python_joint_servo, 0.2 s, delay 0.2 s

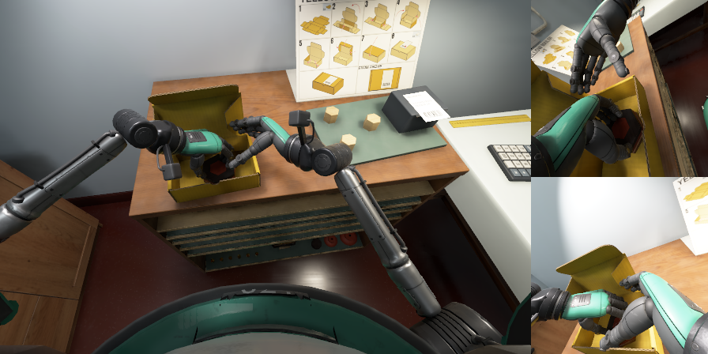R joints 5 13 -26 114 44 -45 44, 435 68 965, -4 91 -42, 100 4 0, 96, tips 15 -12 123, 21 104 125, 4 106 125, -13 107 121, -28 105 102. L joints 24 49 -38 113 61 -59 -17, 426 129 877, 2 -1 -100, -54 84 -2, 52, tips 15 -14 124, 21 -80 125, 4 -81 125, -12 -81 122, -27 -83 109. Torso joints 316. Base. Head 0 54. Camera 94 -1 1359, 54 0 -84, 0 -100 0
right.servo_j([0.090, 0.232, -0.453, 1.988, 0.763, -0.780, 0.773])
right.gripper.move(0.096)
right.move_thumb(0.015, -0.012, 0.123)
right.move_index(0.021, 0.104, 0.125)
right.move_middle(0.004, 0.106, 0.125)
right.move_ring(-0.013, 0.107, 0.121)
right.move_little(-0.028, 0.105, 0.102)
left.servo_j([0.418, 0.854, -0.660, 1.976, 1.067, -1.033, -0.302])
left.gripper.move(0.052)
left.move_thumb(0.015, -0.014, 0.124)
left.move_index(0.021, -0.080, 0.125)
left.move_middle(0.004, -0.081, 0.125)
left.move_ring(-0.012, -0.081, 0.122)
left.move_little(-0.027, -0.083, 0.109)
torso.move(0.316)
base.move(0.000, 0.000, 0.000)
head.move(0.000, 0.949)

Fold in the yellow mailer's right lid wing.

right.servo_j([0.080, 0.082, -0.529, 1.955, 0.315, -0.724, 1.076])
right.move_thumb(0.015, -0.013, 0.122)
right.move_index(0.022, 0.103, 0.125)
right.move_middle(0.005, 0.106, 0.126)
left.servo_j([0.408, 0.849, -0.668, 1.956, 1.066, -1.024, -0.312])
left.gripper.move(0.053)
left.move_thumb(0.018, -0.014, 0.125)
left.move_index(0.021, -0.084, 0.125)
left.move_middle(0.004, -0.080, 0.126)
torso.move(0.315)
